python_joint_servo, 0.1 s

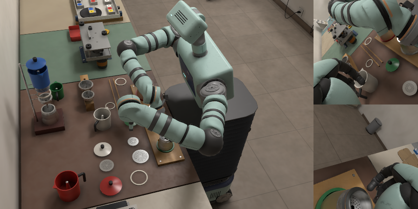R joints 115 9 -79 89 -93 53 158, 313 252 76, 0 1 -100, -33 94 1, 27, tips 13 13 93, 13 67 94, 5 37 58. L joints 95 89 -55 96 -78 105 93, 478 271 234, 0 0 -100, 3 100 0, 37, tips 13 -5 97, 13 -73 99, 5 -37 63. Torso joints 148. Base. Camera 655 1101 1177, -23 -67 -70, -96 28 4
right.servo_j([2.007, 0.149, -1.377, 1.545, -1.621, 0.931, 2.750])
right.gripper.move(0.027)
right.move_thumb(0.013, 0.013, 0.093)
right.move_index(0.013, 0.067, 0.094)
right.move_middle(0.005, 0.037, 0.058)
left.servo_j([1.649, 1.546, -0.953, 1.680, -1.354, 1.829, 1.625])
left.gripper.move(0.037)
left.move_thumb(0.013, -0.005, 0.097)
left.move_index(0.013, -0.073, 0.099)
left.move_middle(0.005, -0.037, 0.063)
torso.move(0.148)
base.move(0.000, 0.000, 0.000)

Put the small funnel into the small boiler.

right.servo_j([2.012, 0.153, -1.371, 1.548, -1.616, 0.937, 2.749])
right.gripper.move(0.038)
right.move_thumb(0.013, 0.003, 0.094)
right.move_index(0.012, 0.073, 0.095)
right.move_middle(0.005, 0.037, 0.062)
left.servo_j([1.669, 1.453, -0.990, 1.736, -1.342, 1.725, 1.716])
left.gripper.move(0.032)
left.move_thumb(0.013, -0.008, 0.096)
left.move_index(0.013, -0.071, 0.098)
left.move_middle(0.005, -0.037, 0.062)
